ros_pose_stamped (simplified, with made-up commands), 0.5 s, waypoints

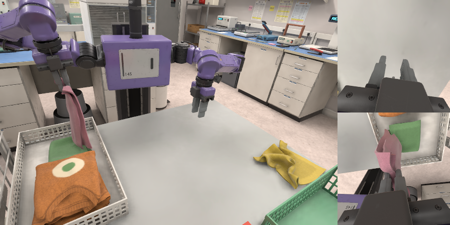R 409 -311 1056, -13 8 -99, 14 -99 -10, 10. L 463 172 915, 0 -5 -100, -99 -17 1, 33. Base. Camera 1070 -202 1319, -80 32 -51, 34 94 5
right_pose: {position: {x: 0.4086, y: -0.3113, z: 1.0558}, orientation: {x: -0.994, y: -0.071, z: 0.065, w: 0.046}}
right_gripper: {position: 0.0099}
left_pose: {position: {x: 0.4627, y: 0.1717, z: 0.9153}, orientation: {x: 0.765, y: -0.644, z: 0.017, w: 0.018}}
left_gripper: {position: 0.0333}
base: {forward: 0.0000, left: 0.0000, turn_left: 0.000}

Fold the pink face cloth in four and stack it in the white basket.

right_pose: {position: {x: 0.4141, y: -0.3410, z: 1.0074}, orientation: {x: -0.993, y: -0.091, z: 0.066, w: 0.033}}
right_gripper: {position: 0.0061}
left_pose: {position: {x: 0.4628, y: 0.1712, z: 0.9152}, orientation: {x: 0.765, y: -0.644, z: 0.017, w: 0.018}}
base: {forward: 0.0000, left: 0.0000, turn_left: 0.001}
